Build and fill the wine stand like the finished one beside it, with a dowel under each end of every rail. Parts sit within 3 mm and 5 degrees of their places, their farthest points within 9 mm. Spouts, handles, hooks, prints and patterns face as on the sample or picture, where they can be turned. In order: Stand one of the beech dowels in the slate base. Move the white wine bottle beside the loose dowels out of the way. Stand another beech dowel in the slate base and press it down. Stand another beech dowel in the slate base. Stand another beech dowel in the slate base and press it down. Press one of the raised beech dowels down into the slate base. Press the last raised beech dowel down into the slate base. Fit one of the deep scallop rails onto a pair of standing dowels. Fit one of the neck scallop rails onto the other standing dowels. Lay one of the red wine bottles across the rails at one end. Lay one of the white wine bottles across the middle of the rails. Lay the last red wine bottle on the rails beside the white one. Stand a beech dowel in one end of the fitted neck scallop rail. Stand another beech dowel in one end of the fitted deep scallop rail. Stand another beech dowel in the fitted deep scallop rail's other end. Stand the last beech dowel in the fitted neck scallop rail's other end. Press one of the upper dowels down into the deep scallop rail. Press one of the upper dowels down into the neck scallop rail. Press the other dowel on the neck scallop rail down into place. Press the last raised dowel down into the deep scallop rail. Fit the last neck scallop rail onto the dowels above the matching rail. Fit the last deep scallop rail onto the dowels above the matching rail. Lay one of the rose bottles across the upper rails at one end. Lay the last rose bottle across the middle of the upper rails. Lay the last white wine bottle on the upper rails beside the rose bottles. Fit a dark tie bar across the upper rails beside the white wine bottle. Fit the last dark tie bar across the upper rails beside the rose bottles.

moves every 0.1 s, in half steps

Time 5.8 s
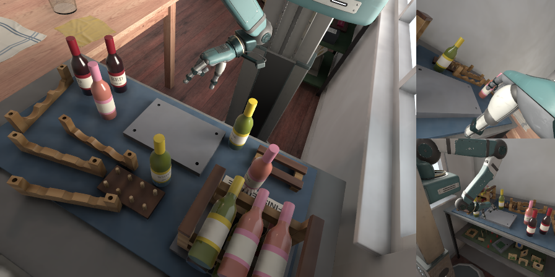C554 R510624387461589475420454461059t515495625i515593626m506544575e500523387

R472504454504490493500t500511500i500489500
R466504443505488491500t500509500i500489500
R463502438505488491500t500510500i500489500
R463502435507488493500t500510500i500489500
R461502433507488493500t500509500i500488500
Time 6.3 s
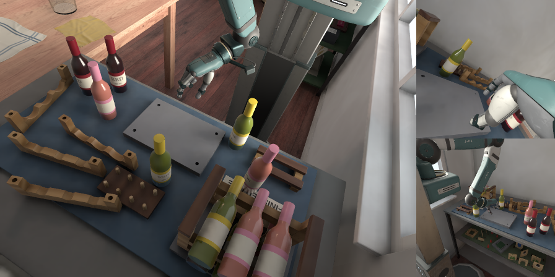C554 R501625373469592476422461451035t515510625i515576626m506544575e505509381

R461502433507490493500t500509500i500487500
R461504433507490490500t500509500i500494500
R461504433508492491500t500510500i500493500
R461502433507492493500t500512500
R461502433507492493500t500502499i500496499
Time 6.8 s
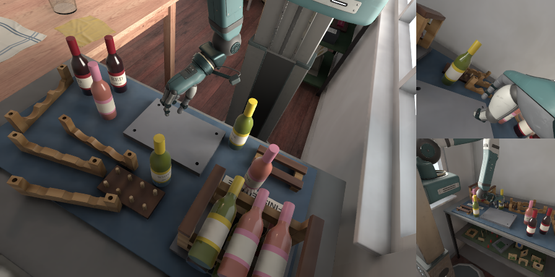C554 R491626356477595480424470443014t515524625i515564626m506544575e511498377

R461504433507492493500t500507498i501493498m500500498
R462504432507492493500t500502499i500499499m500500499
R461502433507494493500t500508499i500495499m500500499
R461502433507494493500t501512497i501491497m500500497
R461504433507494493500t501514496i502487495
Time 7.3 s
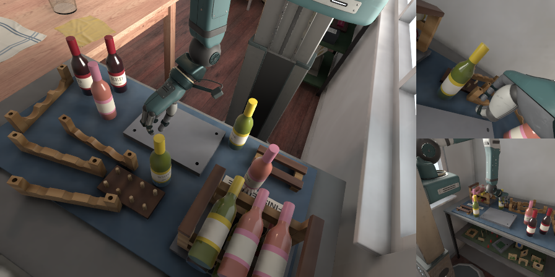C554 R481627339485598485426478436002t516533623i516556624m506544573e514494374

R461506433507494493500t500498501i499506501m500500502
R461508433507494493500t499493503m500500502
R464512433508494491500m500500502
R464518436508494491500m500500501
R467526442510496493500i500502501
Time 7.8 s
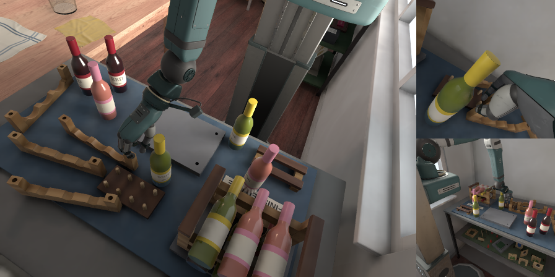C554 R472630323492599492428489431006t515531624i516561625m506544574e516499371

R472538451510496493500
R480544465507498493500
R491540483504498496500
R497528494
R499512501500500500500
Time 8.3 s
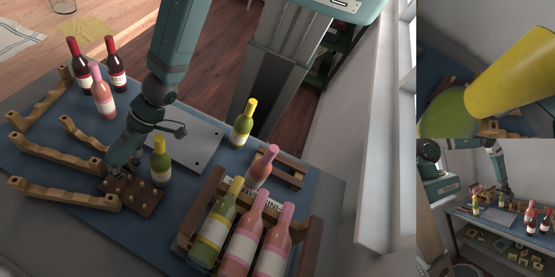C554 R468640315497600498429496429007t515531625i516562626m506544574e515510368

R500504503500500500500
hold
R500500500
R500502500
R503514500
R503524500
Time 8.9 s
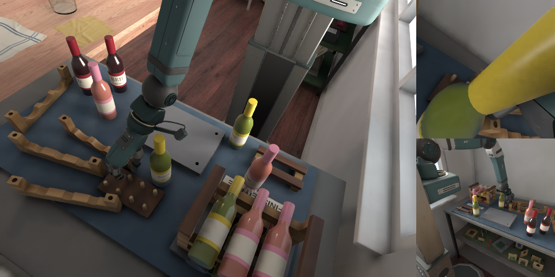C554 R468641316497600498429496429007t515531625i516562626m506544574e515511368

R501528501
R500522500
R500512500
hold
hold
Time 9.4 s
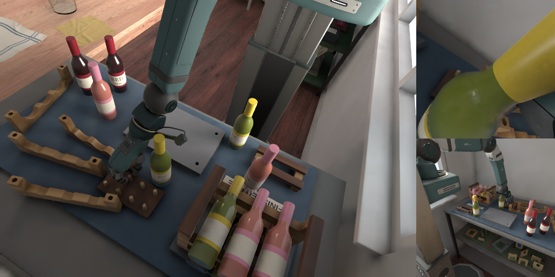C554 R468646316498600498429497429007t515531625i516562626m506544574e515515368

Rt500505500i500496500
Rt500506500i500495500
Rt500506500i500494500
Rt500505500i501494500
Rt500502499i500498499
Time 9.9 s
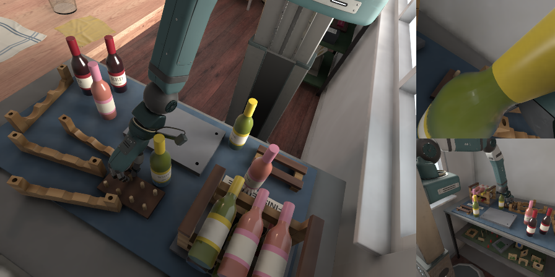C554 R468646316497600497429496429000t515536625i516558626m506544574e515515368

Rt501506498i501494498m500500499
Rt501510496i502491496m500500497
Rt501511496i502490496
Ri502489496m500500497
Rm500500497
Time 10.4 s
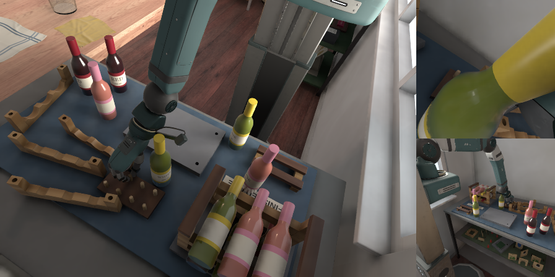C554 R468646316498600497429496429000t515537624i516557625m506544571e515515368

Rm500500497
Rm500500497
hold
Rm500500497
R500488500
R500474500
R500452500t502510497m500500497
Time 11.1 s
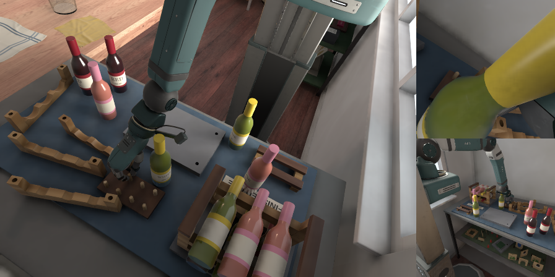C554 R468644316497600497429496429000t515537624i517557625m506544566e515513368

R499434501
R499418516500502500500
R498412537500506500500
R496438565501510499500
R496476592501514499500m500501499
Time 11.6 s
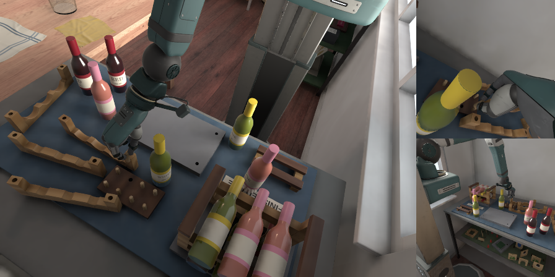C554 R468625323497600497427496432000t515537624i517557625m506544564e516494372

R498506608500516500500
R501518610500516500500
R505522612501516499500
R511524611501518499500
R515524613500518500500
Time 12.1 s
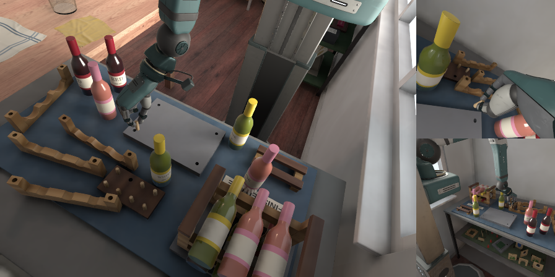C554 R469629350497600498417496444000t515537624i517557625m506545563e509491382

R518524613500518500500
R522524608500518500500
R527524605500518500500
R527522594500516500500
R525522578501514499500
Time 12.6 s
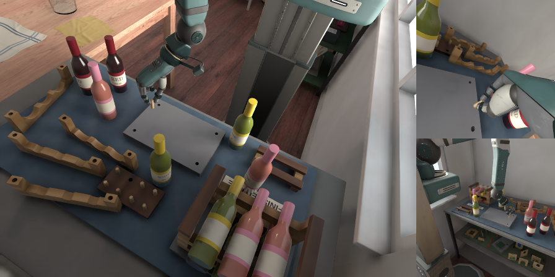C554 R475635376497600498410496458000t515537624i517557625m506545563e502495393

R519520556501510499500
R511520535500506500500
R505514518
hold
R500500503500500500500
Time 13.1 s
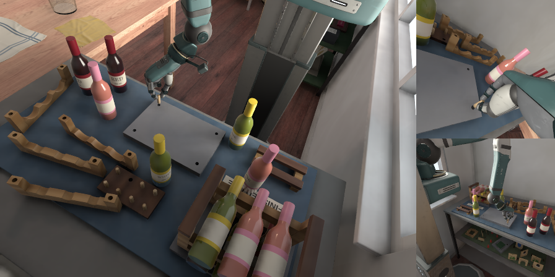C554 R478638385497600499407496463000t515537624i517557625m506545563e499499397

hold
Rt503510497
R497506500
R497512500501498499500
R500514500
R500512500
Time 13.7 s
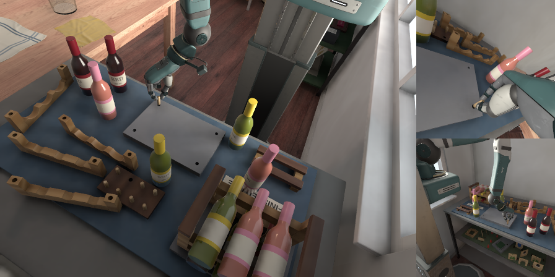C554 R478640385497600499408497462000t516537624i517557625m506545563e498501397

R500510500
R500508500
R500506500
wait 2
R500504500
R500506500
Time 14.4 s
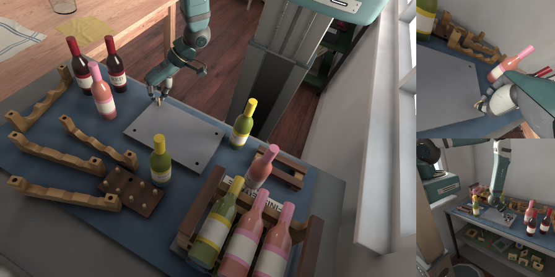C554 R478642385497600499408497462000t516537624i517557625m506545563e498502397

R500506500
R500506500t502508498i501493498
Rt500503499i500497499
Rt500499500i500501500
Rt500497500i500503500
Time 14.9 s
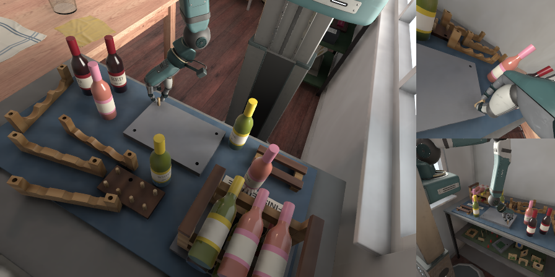C554 R478643385497600499408497462001t516536624i516558625m506545563e498503397

Rt500497500
hold
Rm500500501
Ri499501500m500500502
R500498500t499499500m500499507
Ri499501500m500499504
R500498500m500499507
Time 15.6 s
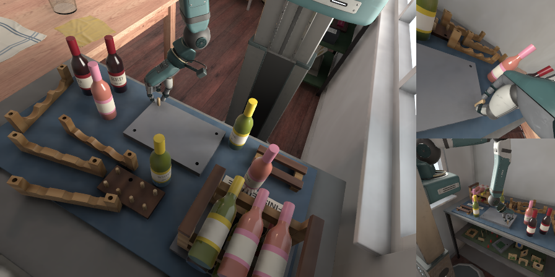C554 R478643385497600499408497462004t516533624i516561625m507544568e498503397

Rm500500505
Rm500500505
R500498500
R500490500m500500502
R500480500
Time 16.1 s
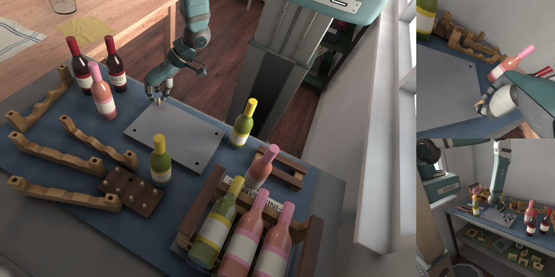C554 R478642385497600499408497462005t515533624i516561625m507544573e498502397

R500476500
R501478501
R500486500
hold
hold
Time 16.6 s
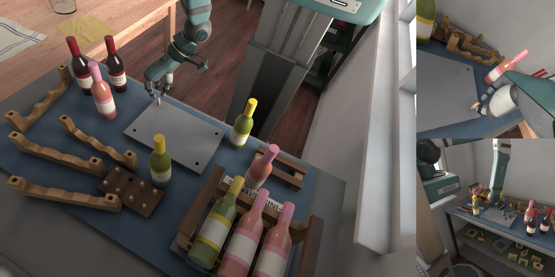C554 R478637385497600499408497462005t515533624i515561625m507544574e499498397

hold
Rt500498501i500503501m500500501
Rt499489502i500513502m499501510
Rt499474502i503528502m498513533
Rt500463499i506532500m498538546
Rt501465497i504529497m498557539
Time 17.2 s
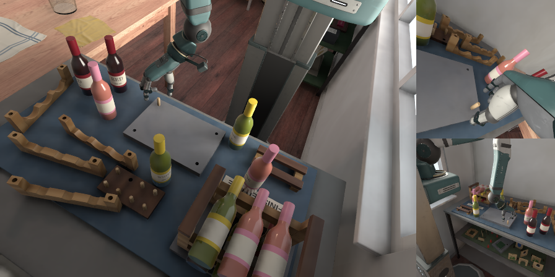C554 R478637385497600499408497462059t515504626i519591627m504565616e499498397

Ri506519496m502550518
Rm502529503
Rt500497499i503505499m502512499
hold
Rt500502501i500499501m500498501
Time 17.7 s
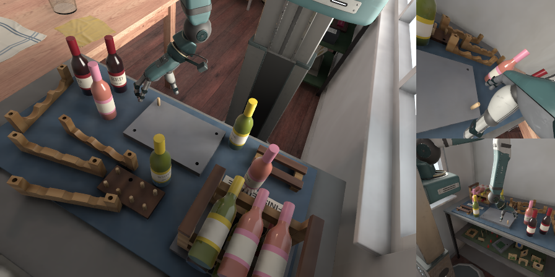C554 R478637385497600499408497462096t515488623i524606624m506606625e499498397

R500492500503496500500t500516501i500485501m500487500
R498480496507492498500i500488501
R497464483511484497500t500512501i500488500m500489500
R497454465517474494500t500506500i500489500m500488500
R498446443522462491500i500488500m500488500
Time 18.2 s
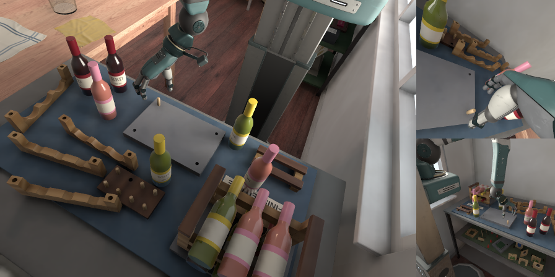C554 R478630380500600509414504449068t515505626i523587626m506588625e502490396

R496440425525454491500t500500498i500489500m500488500
R497436412525450491500t500508499i500496500m500495500
R501436408525446491500t500511500i500497500m500496500
R505438406525446491500t500504500i500498500
R511440406525446491500t500503500
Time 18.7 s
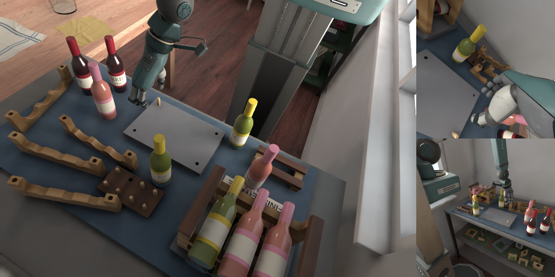C554 R477614359498595531446525419052t515512625i523579626m506579625e515475388

R517440406524446492500t500502500i500498500m500498500
R520440406522446491500t500509499i500496499m500496499
R521440407522448491500t500503500i500499500m500499500
R524440410521448492500i500501500m500501500
R528442411521448492500
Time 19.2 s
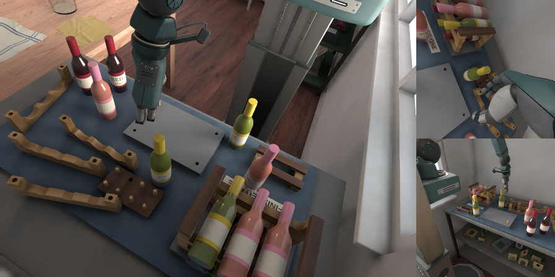C554 R482598337486588545491544411046t515516624i523577625m506577625e526470380

R533444413520448491500
R533456415520446491500t500499500
R532476425520446491500
R525506444520452491500
R516536466517460491500
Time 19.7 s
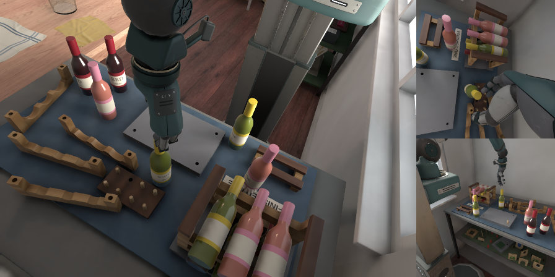C554 R489592319471581550533558425047t515515624i523578625m506578625e532476370

R507546484512472493500
R501540496507482496500
R500524500503490497500
hold
R500502503500500500500
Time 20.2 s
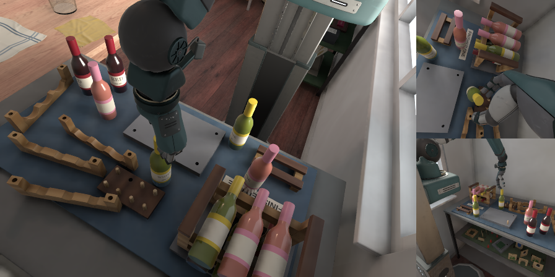C554 R489599318467580550544560433047t515515624i523578625m506578625e530484365

hold
hold
hold
R500512497
R500528497
R500544500
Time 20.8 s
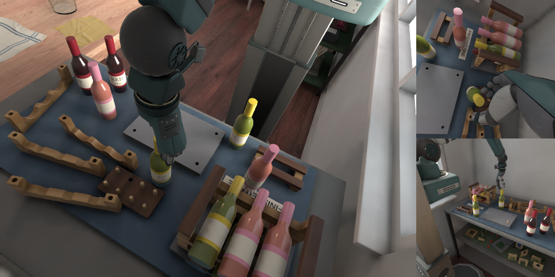C554 R489601318467580550543560433048t515515624i523578625m506578625e530486364

R500552500
R500546500
R500534500
R500518500
hold
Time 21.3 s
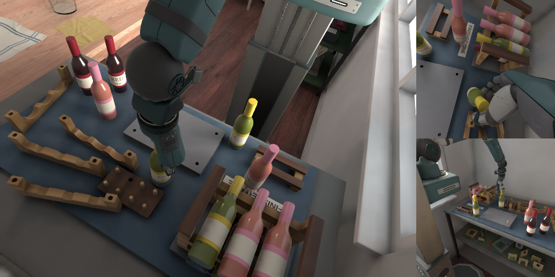C554 R489611318467580551543560433048t515515624i523578625m506578625e528493362

hold
hold
Rt500502500i500499500m500499500
Rt500501500i500495500m500495500
hold
Ri500495500m500495500
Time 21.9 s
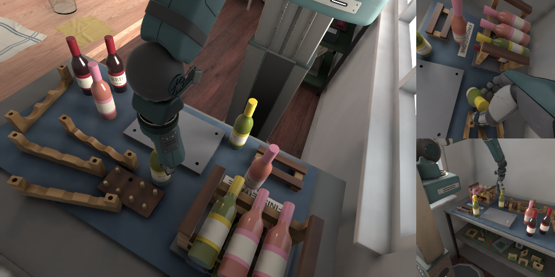C554 R489611318467580550543560433044t515516624i523574625m506574625e528493362

Ri500495500m500495500
Ri500495500m500495500
Ri500495500m500495500
Ri500495500m500495500
Ri500495500m500495500
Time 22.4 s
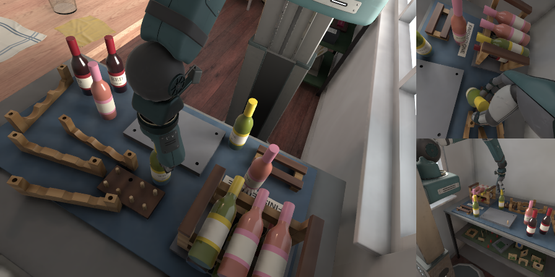C554 R489611318467580550543560433037t515515624i523567625m506567625e528493362

Ri500495500m500495500
Ri500495500m500495500
Ri501500500m500495500
Rt500503500i500499500m501500500
Rt501512499i499496499m500497499
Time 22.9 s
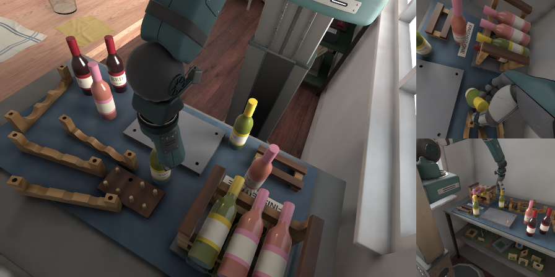C554 R489611318467580550543560433033t515514625i524563626m506561626e528493362

Rt501520497i499492498m500494497
Rt501517497
Rt500516497i499492497m500492496
Rt500516497i498490497m500491496
Rt500517496i498489496m499490495
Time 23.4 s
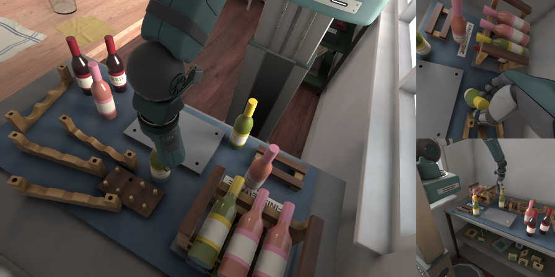C554 R489611317467580550543560433027t516520624i524562625m506562625e529492362

Rt500518496
hold
Ri498488496m500493497
R505502494
R512500484501496499500
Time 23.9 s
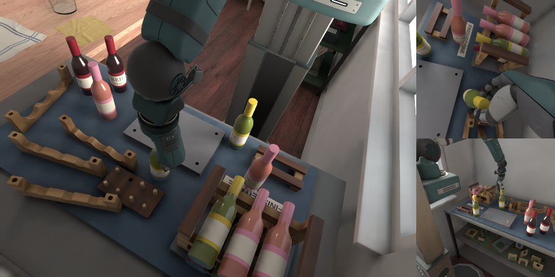C554 R489611317467580550543560433023t515523623i525562625m505559624e529492362

R516492477501494499500
R516478477t501510498i497489496m500495498
R511458483499500501500t501506499m501497499
R505436491497506503500t501507499i497488496m500497499
R501414499496514502500t501510498m500496499
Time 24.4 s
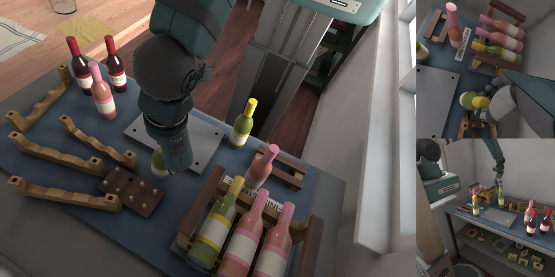C554 R492604312466580549544560433019t515525623i524562625m506557623e532488362

R500396500494520503500t501512498i498488496
R500386500494522503500t501516496i498484495m500493498
R501382499494524503500
R510384495492524503500t501516496i497483495m500493498
R521388492492524503500t501517496i496483494m500493498
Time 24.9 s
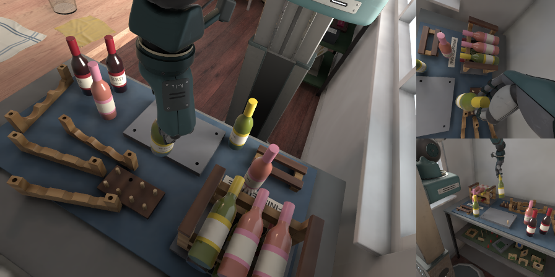C554 R493576312473582550528556422016t515526623i526560626m506554623e537470370

R542402485489522503500t501518496i495482494
R566422477489520503500
R587450469487518502500
R601476466489514500500
R608490470487510499500t502518495i496481492m500494497
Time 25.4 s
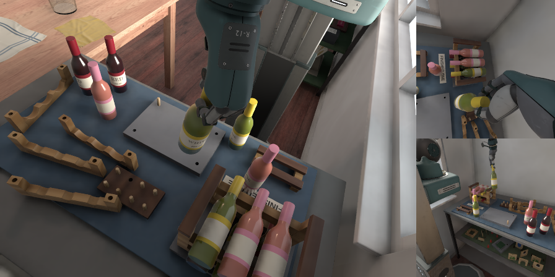C554 R511560305479587544513547413016t515527624i524561627m506554624e549457376

R610494474487510499500
R613494479486510498500
R614494484486510495500
R614494486486510495500
R613494491487510493500
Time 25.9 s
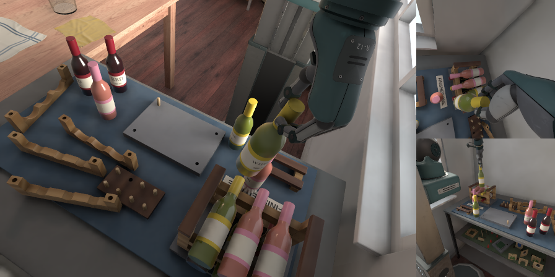C554 R539559300485593534506536407015t515526624i524560626m506553624e562451380

R614492495486510492500
R615492501484510491500
R615502506486508489500
R611516511487508488500
R591544511490506490500
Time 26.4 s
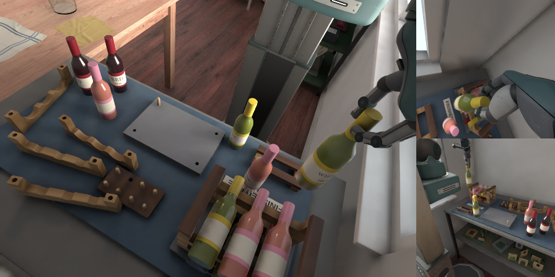C554 R568560300495597523501523403015t515526624i524560626m506553624e572447385

R565576509493504493500
R541600506497504494500t501518495i496481492m500496498
R523610502498502496500
R513610501
R507610501
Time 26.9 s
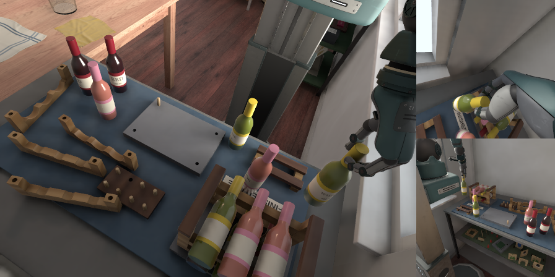C554 R578584301500598520500520402015t516526624i523560626m506553624e575456371

R501600501
R500586500
R500564500
R501544501
R500524503
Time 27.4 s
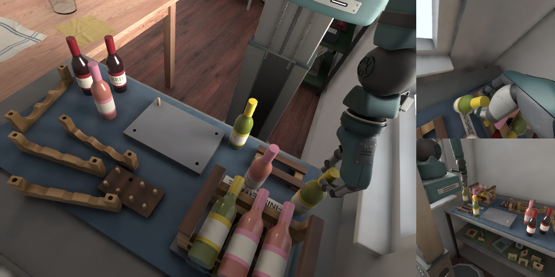C554 R578605301500598520500520402015t516526624i523560626m506553624e575469359

Rt499518495
R500498500
hold
hold
R500498500499500499500
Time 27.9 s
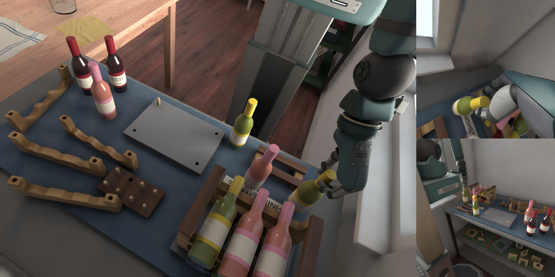C554 R578606301500598520500520402015t513527624i522559626m506554625e575470359

hold
R501498501500498500500
R504498501500494503500
R506500500502490504500t504518495
R504500498502490504500
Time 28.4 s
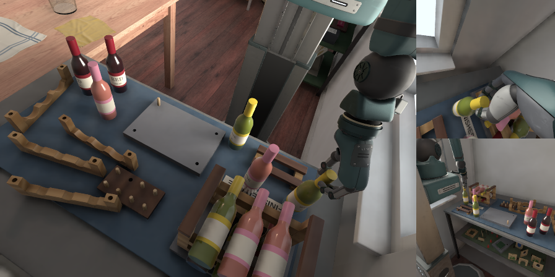C554 R579607301498598519503519402015t512527624i522559626m506554625e575471359

R503500500502492504500
R503500500500492503500
R504500498500492503500
R504500498500490503500
R504500498502490504500
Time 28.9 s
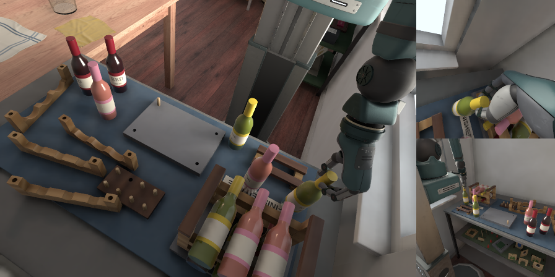C554 R579607301493598520510520403015t513526624i522559626m506553624e576471358

R504502501502490504500
R504500501500492503500
R504500501500492503500
R503500500502492504500
R503502500502490504500
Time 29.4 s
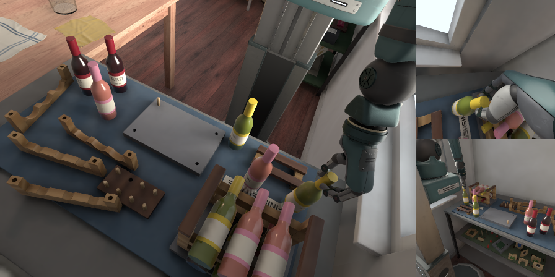C554 R580608301488597520517521404015t513526624i522559626m506553624e577472357

R503500500500492503500
R503500500500494503500
R503498500501496501500t505518495
hold
hold
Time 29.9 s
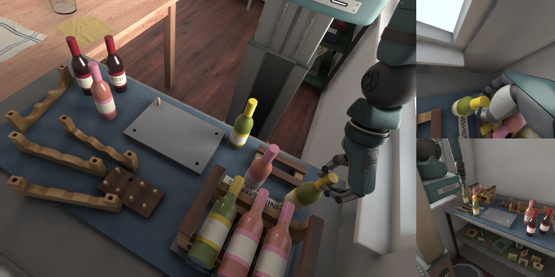C554 R581609301485597520521523405015t514526624i522559626m506553624e577473357

Rt503517495m500497499
R499500501t501509498i500492497m500499499
Rt499500500i500501500m500501500
Rt500498500i500502500m500503500
Rt500496500i499504500m500505500
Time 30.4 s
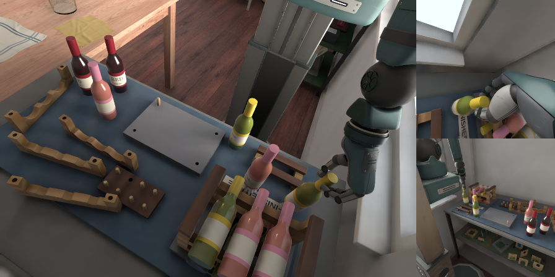C554 R581609301486597520521522405018t514525624i522561626m506554624e577473357

R500498500t501489499i500514499m500517500
Rt501488500i500515500m500519501
Rt501491500i501510500
Rt501498501i501503500
Rt501503500
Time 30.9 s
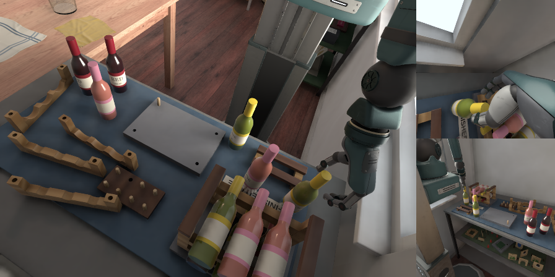C554 R581609301486597520521522405047t515513624i523575626m506574625e577473357

Rt500507500
Ri501500500
Rt500504500
hold
Rt500502500
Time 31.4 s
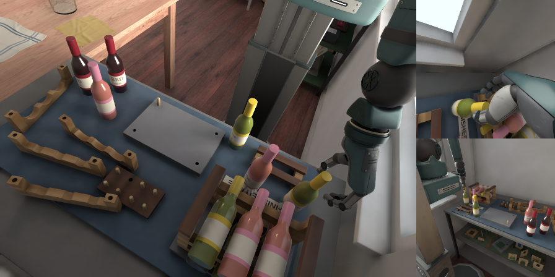C554 R581609301486597520521523405041t515519624i524574626m506574625e577473357

hold
R500494500
R500486500t500502500
R500474500
R500466500
